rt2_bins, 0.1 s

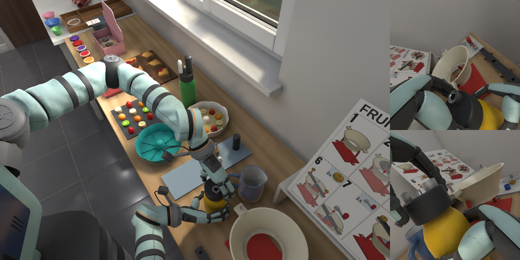R 486 126 896, 79 57 -25, 58 -81 0, 61, tips 13 4 104, 18 77 105, 4 78 105. L 484 123 973, 0 0 -100, -56 83 0, 69, tips 13 2 104, 18 -80 105, 3 -80 105. Base. Camera 407 -190 1594, 8 65 -76, 98 -21 -7

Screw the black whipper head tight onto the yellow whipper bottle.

0 128 128 128 128 128 128 109 128 128 128 128 128 128 128 128 128 128 128 128 128 128 128 70 128 126 128 128 130 128 128 130 128 128 128 128
